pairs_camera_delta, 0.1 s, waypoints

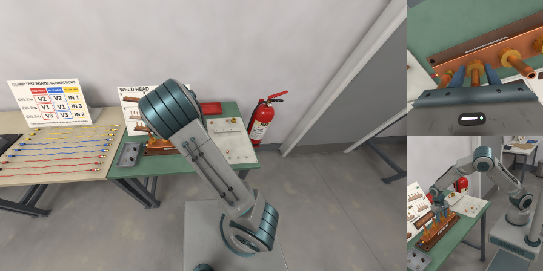R -140 16 778, 0 64 77, -98 -15 13, 46. Base. Head -2 50. Camera 678, 0 -65 -76

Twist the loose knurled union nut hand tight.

position x=+0 y=+0 z=+0 rotation rx=-0.1 ry=-10.5 rz=-12.2 | base forward=+0 left=+0 turn_left=+0.0 | head pan=+0.1 tilt=+0.0
